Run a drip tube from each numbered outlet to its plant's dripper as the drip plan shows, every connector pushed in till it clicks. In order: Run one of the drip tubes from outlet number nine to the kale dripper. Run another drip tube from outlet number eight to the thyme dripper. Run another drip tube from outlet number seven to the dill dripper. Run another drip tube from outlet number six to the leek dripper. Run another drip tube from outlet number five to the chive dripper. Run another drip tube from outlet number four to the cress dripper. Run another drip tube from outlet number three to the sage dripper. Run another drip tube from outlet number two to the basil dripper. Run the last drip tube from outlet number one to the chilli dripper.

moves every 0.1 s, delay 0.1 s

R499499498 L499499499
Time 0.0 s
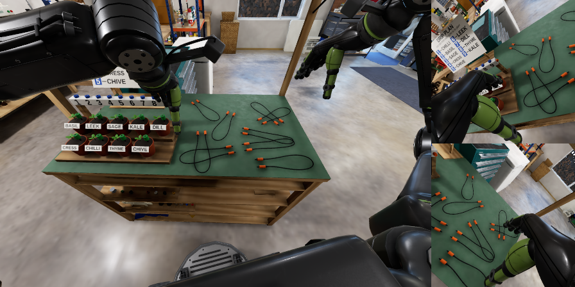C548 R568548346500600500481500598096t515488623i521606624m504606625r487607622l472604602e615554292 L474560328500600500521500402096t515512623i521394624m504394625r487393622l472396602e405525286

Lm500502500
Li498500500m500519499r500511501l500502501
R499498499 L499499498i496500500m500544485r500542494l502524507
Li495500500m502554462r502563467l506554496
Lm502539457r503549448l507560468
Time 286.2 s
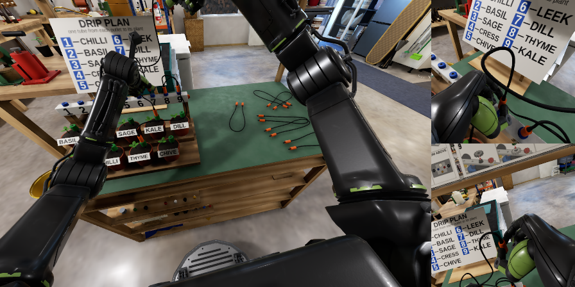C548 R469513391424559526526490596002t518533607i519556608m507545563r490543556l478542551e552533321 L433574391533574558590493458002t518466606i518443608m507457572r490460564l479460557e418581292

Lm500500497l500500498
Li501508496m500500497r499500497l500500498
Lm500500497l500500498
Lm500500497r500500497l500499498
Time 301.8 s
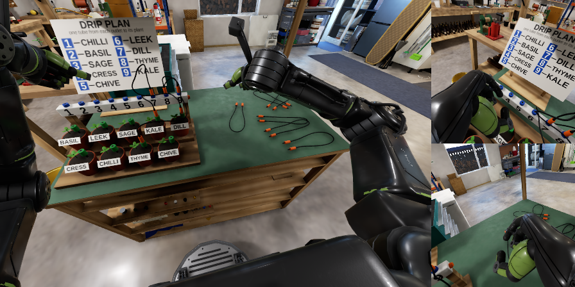C548 R519555371447567553566493574011t517528606i518566608m506543574r490540566l478539559e594556312 L409544351527572564592499462011t517472606i517434608m506457574r490459566l479461560e395576280

R540473512494503500500
R540473512494503500500
R529479509495503500500e509487493
R512490503e504493497
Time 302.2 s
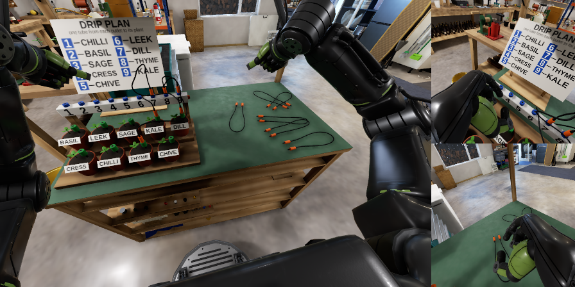C548 R534545375449571549569500572011t517528606i518566608m506543574r490540566l478539559e599552309 L409544351527572564592499462011t517472606i517434608m506457574r490459566l479461560e395576280

hold
hold
hold
hold
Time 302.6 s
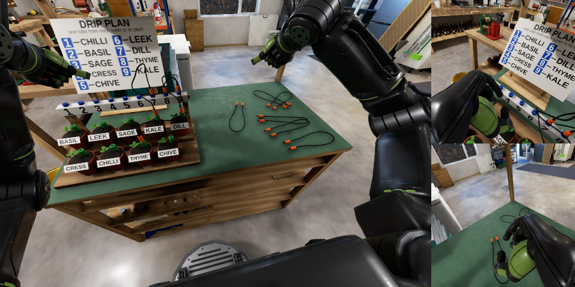C548 R535543376450571549570500571011t517528606i518566608m506543574r490540566l478539559e601550308 L409544351527572564592499462011t517472606i517434608m506457574r490459566l479461560e395575281

hold
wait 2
R508509495499496494500t500498500i500501500
R517519492497491487500
R521523491496490486500t500499500
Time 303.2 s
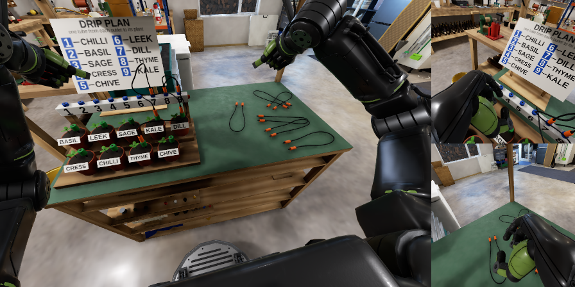C548 R538547375452575546567497574012t517527606i518566608m506543574r490540566l478539559e602551307 L409544351527572564592499462011t517472606i517434608m506457574r490459566l479461560e395575280

R522523491496490486500
R521522492497489486500
R520523492496490486500
R519523491496490485500
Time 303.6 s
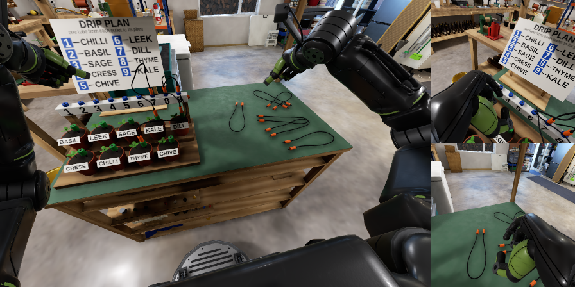C548 R547557371463587534552489584013t517527606i518567608m506543574r490540566l478539559e610553299 L409544351527572564592499462011t517472606i517434608m506457574r490459566l479461560e395575281

R519523491496490485500
R520523491496490486500
R519523491497490486500
R519523491497490486500
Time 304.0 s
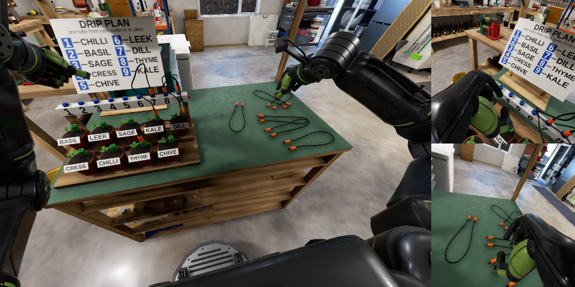C548 R556569367479595524536485592013t517527606i518567608m506543574r490540566l478539559e616555292 L409544351527572564592499462011t517472606i517434608m506457574r490459566l479461560e395575281

R520523491496490486500
R519523491496490486500
R519524491496490486500
R519523491497490486500
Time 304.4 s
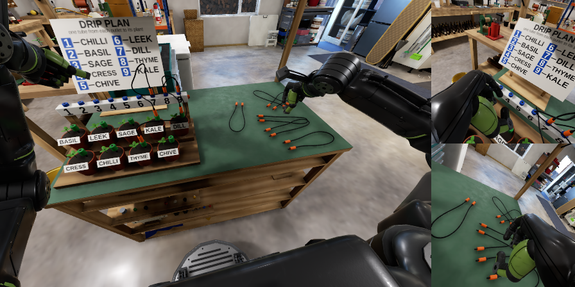C548 R566580363497599517517484597013t517527606i518567608m506543574r490540566l478539559e620556285 L409544351527572564592499462011t517472606i517434608m506457574r490459566l479461560e395575281

R519524491497490486500
R519523491496490486500
R519524491496490486500
R519524491497490486500
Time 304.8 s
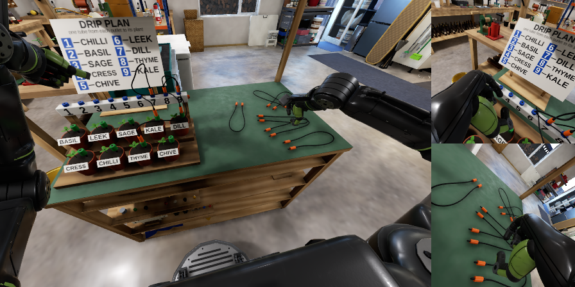C548 R575591359516598511499489599013t517527606i518567608m506543574r490540566l478539559e624557279 L409544351527572564592499462011t517472606i517434608m506457574r490459566l479461560e395575281

R519525490497490486500
R518527490496490486500
R517532491496491487500
R513539494498493490500
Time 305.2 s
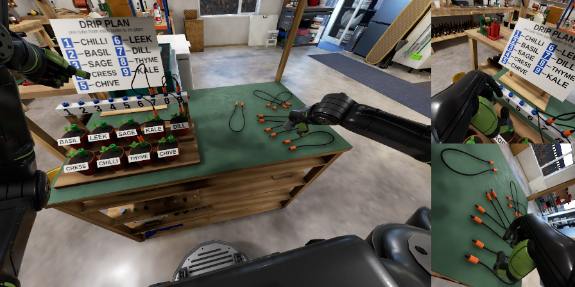C548 R584603355535593510482496598013t517527606i518567608m506543574r490540566l478539559e626557273 L409544351527572564592499462011t517472606i517434608m506457574r490459566l479461560e395575281

R508542496499496494500
R503527497
R500508498
hold
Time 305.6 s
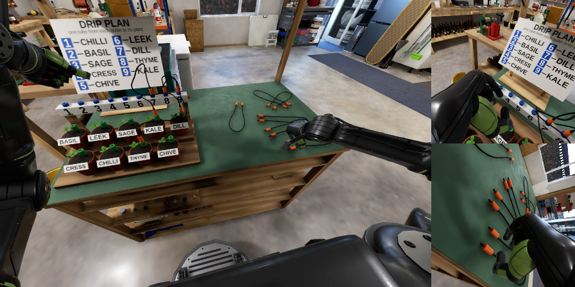C548 R588617354541591510477500597013t517527606i518567608m506543574r490540566l478539559e626558272 L409544351527572564592499462011t517472606i517434608m506457574r490459566l479461560e395575281

hold
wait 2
R499498500
hold
hold
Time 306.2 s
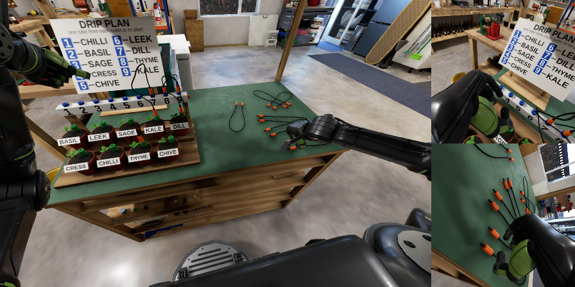C548 R588617354541591510477500597013t517527606i518567608m506543574r490540566l478539559e627558272 L409544351527572564592499462011t517472606i517434608m506457574r490459566l479461560e395575281

hold
R499500498
R499502497500499499500
R500503496
R500503496500499500500
R500503496
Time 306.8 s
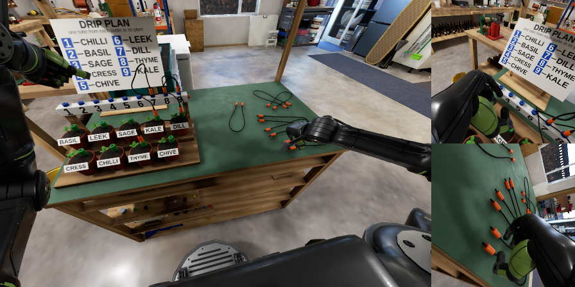C548 R588618353542590510476500597013t517527606i518567608m506543574r490540566l478539559e627558272 L409544351527572564592499462011t517472606i517434608m506457574r490459566l479461560e395575281

R500503496
R500503496500499500500
R501503496
R501503496
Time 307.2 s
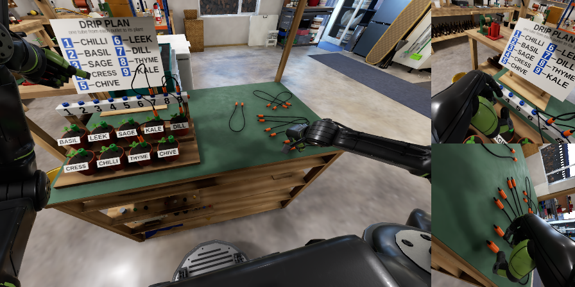C548 R588620352541590511475500597013t517527606i518567608m506543574r490540566l478539559e627558271 L409544351527572564592499462011t517472606i517434608m506457574r490459566l479461560e395575281

R500504496
R500504497500499500500
R500503497
R500503497
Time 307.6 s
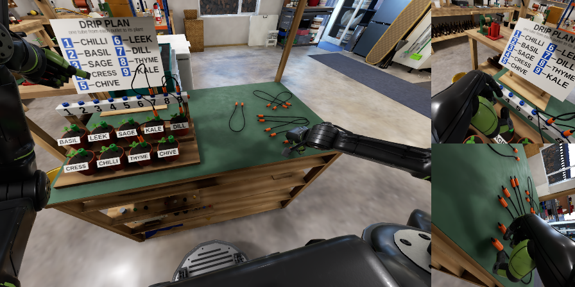C548 R588622351541590511474500597013t517527606i518567608m506543574r490540566l478539559e627558270 L409544351527572564592499462011t517472606i517434608m506457574r490459566l479461560e395575281

R500504497
R500503496
R501502495
R501501495
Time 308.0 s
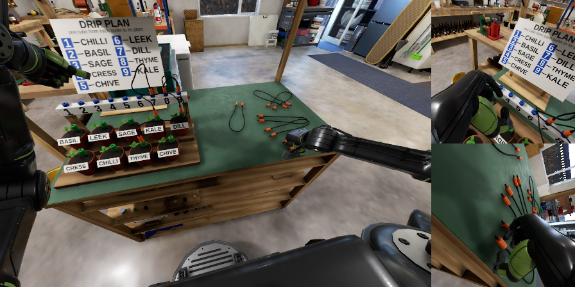C548 R589624350541590511474500596013t517527606i518567608m506543574r490540566l478539559e627558270 L409544351527572564592499462011t517472606i517434608m506457574r490459566l479461560e395575281

R501500495
R500500495
R500501497
R500501498
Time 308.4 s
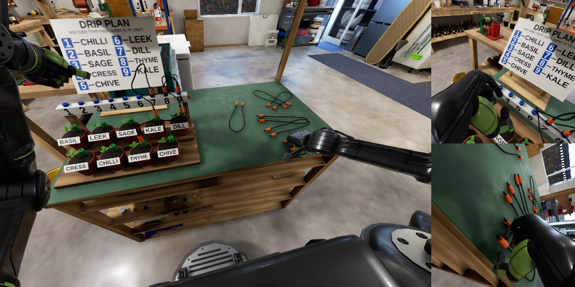C548 R589625348541590511474500596013t517527606i518567608m506543574r490540566l478539559e628557268 L409544351527572564592499462011t517472606i517434608m506457574r490459566l479461560e395575281

R499501499
R499501499
R499502499
R499503499i499501501
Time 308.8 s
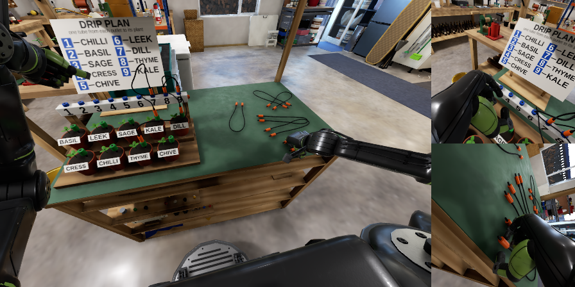C548 R589625348541590511474500597013t517527606i518566607m506543574r490540566l478539559e628558268 L409544351527572564592499462011t517472606i517434608m506457574r490459566l479461560e395575281

R499499499i499501501
hold
R500499499
hold
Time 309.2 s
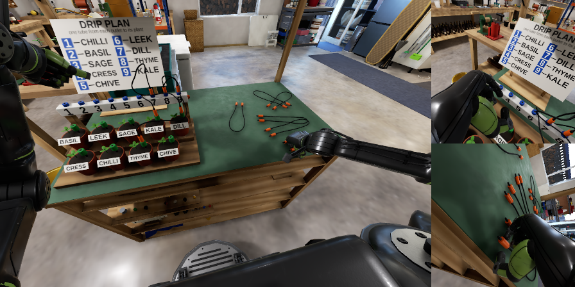C548 R589625348541591511474500596013t517527606i517567607m506543574r490540566l478539559e628558269 L409544351527572564592499462011t517472606i517434608m506457574r490459566l479461560e395575281

hold
Ri499502501
R500500499t500505500i500496500
R500501499
R500502499i500495500
Ri500495500
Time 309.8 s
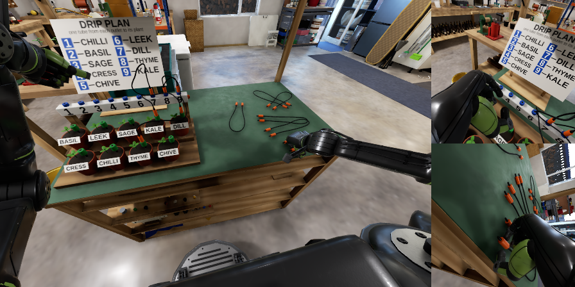C548 R589625348541590511474500596008t517531606i518565607m506543574r490540566l478539559e628558269 L409544351527572564592499462011t517472606i517434608m506457574r490459566l479461560e395575281

Rt500501500
Rt500498500i500496501
Rt500496500i500496501
Ri500496501
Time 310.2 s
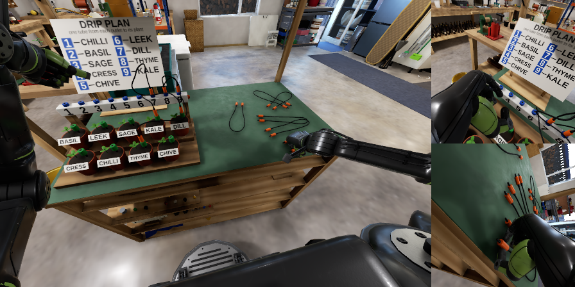C548 R589625349541590511474500596005t517532606i518561607m506543574r490540566l478539559e628558269 L409544351527572564592499462011t517472606i517434608m506457574r490459566l479461560e395575281

Ri500496500
Ri500495500
hold
Ri500496501
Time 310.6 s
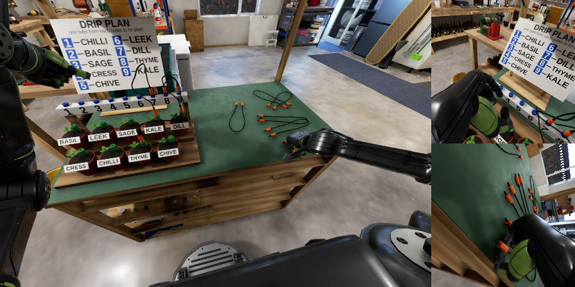C548 R589625349541590511474500596006t517529606i519556607m506543574r490540566l478539559e628558269 L409544351527572564592499462011t517472606i517434608m506457574r490459566l479461560e395575281

Ri500496501
Ri500501501
Rt500504499i500499499r500500499
Rt501507498i501496498m500500497r500500497l501500497
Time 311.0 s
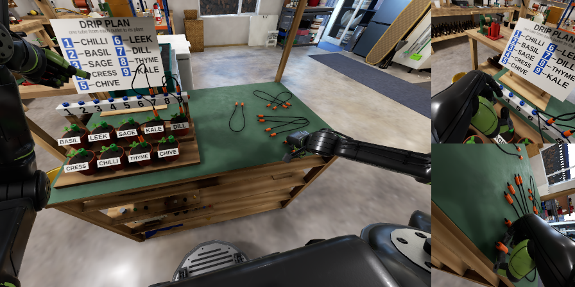C548 R589625349541590511474500596005t517528606i519554607m506543574r490540566l478539559e628558269 L409544351527572564592499462011t517472606i517434608m506457574r490459566l479461560e395575281

Rt501508497i501494497
Rt500505498m500500497r500500497
Rm500500497r500500497l501500498
R500502499m500500497l501500498
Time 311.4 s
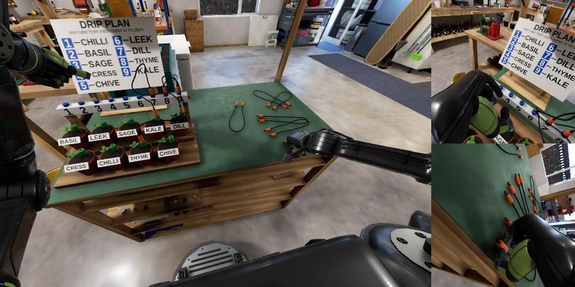C548 R589625349541590511474500596002t518533606i519556607m506543571r490540563l479539557e628558269 L409544351527572564592499462011t517472606i517434608m506457574r490459566l479461560e395575281

R500499499t500507495i502488493m500500497r500500497l500500498 Lt500506500i500495500
R500491500t500510494i503485491m500500497l500500498
R500481503503500501500i502485490m500500497r500500497l500500498
R502472506510500502500t501508496i501485492m500500497l500501498
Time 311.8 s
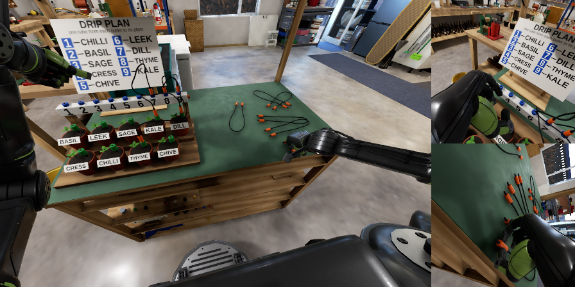C548 R589624348541591511474500596001t518534606i521556608m506543567r491540560l479539554e628557268 L409544351527572564592499462017t517476606i517431608m506457574r490459566l479461560e395575281

R503469509515500504500t501504498i501489494m500500497r499501498l500501498
R504471510517500505500i502489494m500501498
R505473511518500505500l500501499
R504474512518500505500t500506497i502488493m500501499r500501499
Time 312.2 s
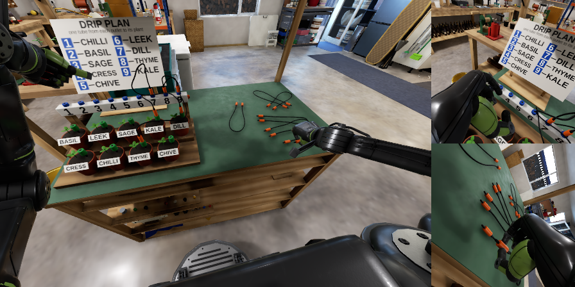C548 R591611354536588532474477594001t518533607i519555609m506544563r490541557l479540552e630552261 L409544351527572564592499462019t517477606i517429608m506457574r490459566l479461560e395575281

R504473512518500505500t501507496i502487492l500501499
R504472512519500505500t500504497i501490493r500502499
R504470512519500505500
R505469513519500505500
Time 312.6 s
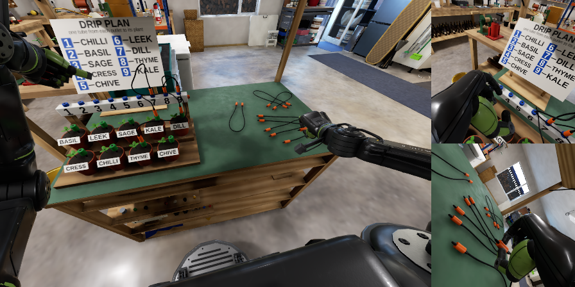C548 R592600360530580552477453585002t518533607i519555609m506545562r490542556l478542551e630550257 L409544351527572564592499462019t517477606i517429608m506457574r490459566l479461560e395575281

R504470513519500505500 L505500499500502500500
R504469514519500505500 L518503500500505500500
R502466513518500506500 L529504501500508500500e507503505
R499462512518499506500 L532505502500509500500e500497501
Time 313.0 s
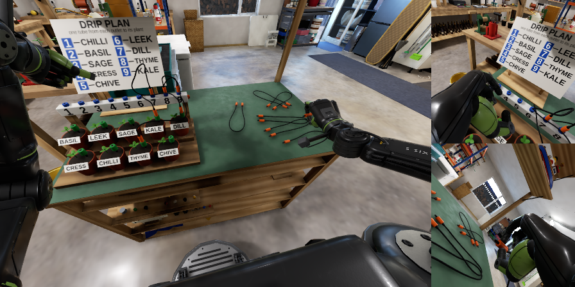C548 R594587367525564573481430569001t518533607i520555609m506545562r490543556l478542551e631550256 L413544351529572563591499459019t517477606i517429608m506457574r490459566l479461560e396576282

R494458510518498505500 L532504502501509500500e495494498
R486453506516497505500 L531505501501509499500e495493498
R480450502513495505500 L531505501500509499500e495490499
R476452497509494504500 L531505501500509500500e496489500
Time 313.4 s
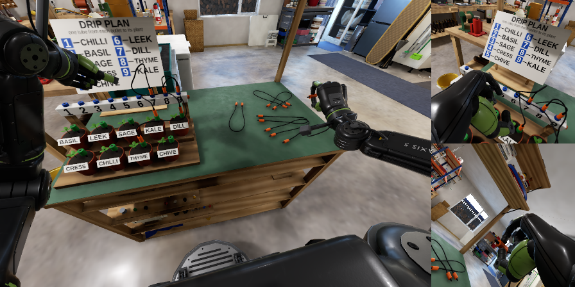C548 R591568372518545587486413548001t518533607i520555609m506545562r490543556l478542551e630551258 L427547352537571559585500447019t517477606i517429608m506457574r490459566l479461560e395574282

R473453494507494503500 L531505501500509500500e503495504
R471453493505494503500 L531505501500509499500e509501507
R470454493504494503500 L531505502500509499500
R470454492505494503500 L531505502500509500500
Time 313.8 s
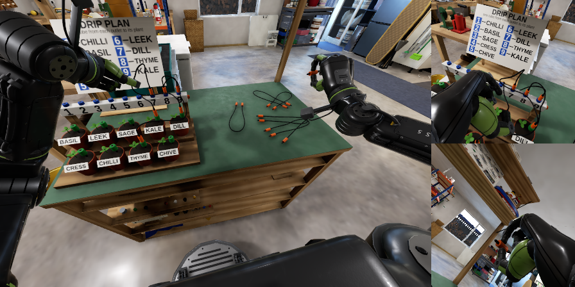C548 R580548371507536593487408537001t518533607i520555609m506545562r490543556l478542551e630552260 L442550353545571554577500436019t517477606i517429608m506457574r490459566l479461560e396572283

R470454492505494503500 L531505502501509500500
R470453491505493502500 L531505502501509500500
R470453492505493502500 L531504502500509499500
R470453492504494503500 L531504502500509499500
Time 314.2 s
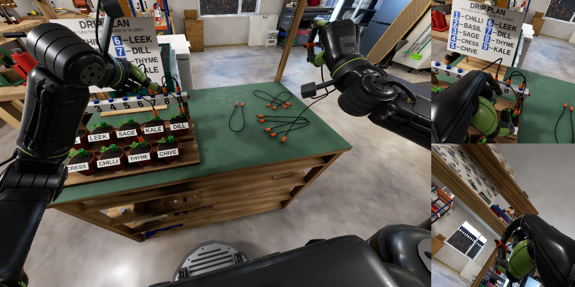C548 R567528369497530595488405529001t518533607i520555609m506545562r490543556l478542551e628553267 L457553354552571547567500426019t517477606i517429608m506457574r490459566l479461560e402574287

R471454492504494503500t500503498i500489493 L531505502501509500500
R470454492505493503500e487492529 L532505502501508500500e509503505
R470454492505493503500 L532504501500508500500e514500508
R471453491505494502500 L531504501500509500500
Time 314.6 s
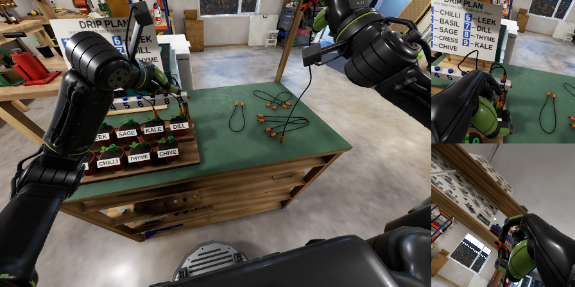C548 R553508366486524596490403523001t517533607i526553608m506545562r490543556l478542551e623552280 L471555356558571540557500418019t517477606i517429608m506457574r490459566l479461560e408575290

R470454492504494502500t503504498i495491493 L532505502500509500500
R470454492504494503500e479481527 L531504502500509499500
R470454492505494503500 L531504502501509499500e508494505
R470454491505494503500 L531504501501509500500e506491505
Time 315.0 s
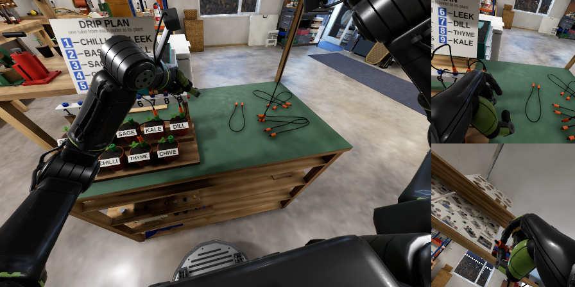C548 R540487363476518596492402516002t519533607i519555609m506545562r490543556l478542551e614545293 L486557357563571532545500411019t517477606i517429608m506457574r490459566l479461560e416576294

R470455491505494503500 L524503501500506500500e509495505
R470454492505493503500t498505497i502490494 L512501500500503499500
R470454492505493503500t498506496i502489493 L502499499
R470454492505494503500t499508495i503487491
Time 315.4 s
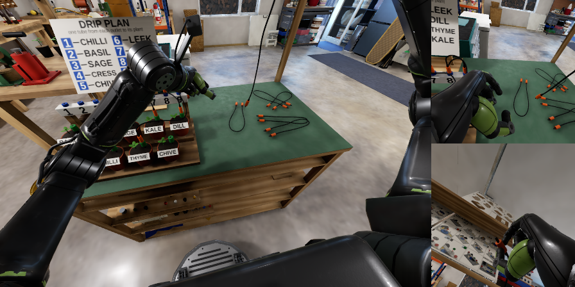C548 R525465361465509593495400508002t520533608i519555608m506545562r490543556l478542551e599533305 L496559357566571526537500407019t517477606i517429608m506457574r490459566l479461560e419573295

R470454491505494503500t499510494i502486490
R470454492504494503500t500511494i502484489
R476463493504495502500t500513493i503483488e475478504
R488481495t500514492i504483487e489489501
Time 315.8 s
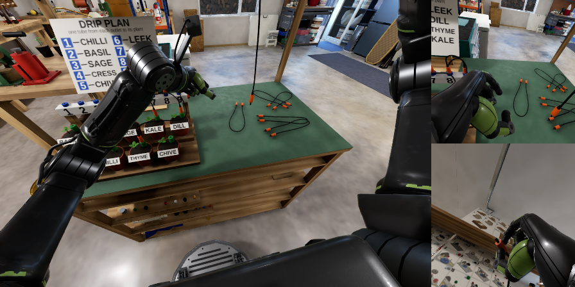C548 R514447358458503591499400502002t520533607i519555608m506545562r490543556l478542551e588524309 L496559357566571526537500407019t517477606i517429608m506457574r490459566l479461560e419573295

Rt499514492
Rt499512493i504484489
Rt498507496i503488492
Rt497505497i502490494
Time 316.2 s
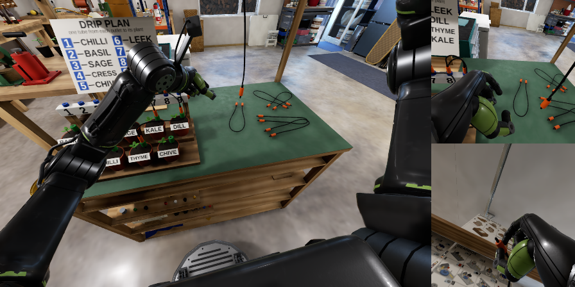C548 R511443357456500590499400500002t520532608i519554608m506545562r490543556l478542551e585522309 L497559357566571526537500407019t517477606i517429608m506457574r490459566l479461560e419573295

hold
R497499497 L497499498
Ri501490493
hold
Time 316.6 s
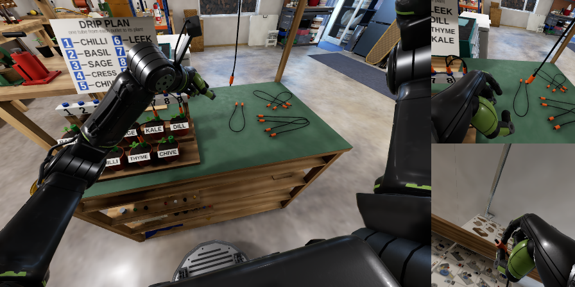C548 R511443357456500590500400500002t519532608i520555609m506545562r490543556l478542551e585522309 L496559357566571526537500407019t517477606i517429608m506457574r490459566l479461560e419573295

hold
hold
hold
hold
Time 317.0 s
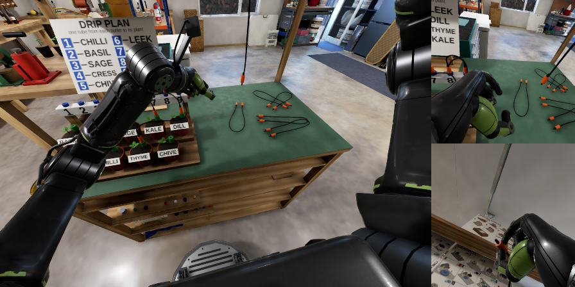C548 R511443357456500590500400500002t518532608i519555609m506545562r490543556l478542551e585522309 L496559357566571526537500407019t517477606i517429608m506457574r490459566l479461560e419574295

hold
hold
hold
R499499498
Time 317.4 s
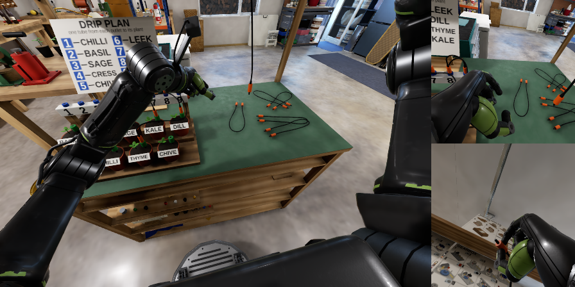C548 R511443357456500590499400500002t518532608i519555608m506545562r490543556l478542551e585522309 L496559357566571526537500407019t517477606i517429608m506457574r490459566l479461560e419574295

hold
hold
hold
hold
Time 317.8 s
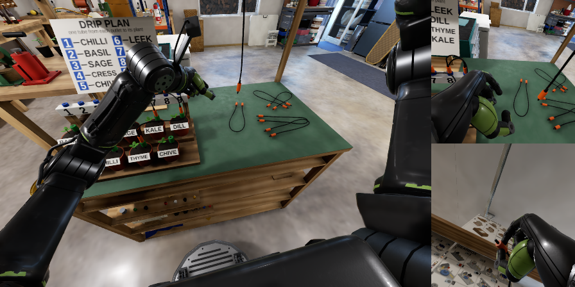C548 R511443357456500590499400500002t518533608i519554608m506545562r490543556l478542551e585522309 L496559357566571526537500407019t517477606i517429608m506457574r490459566l479461560e419574295

hold
hold
hold
hold
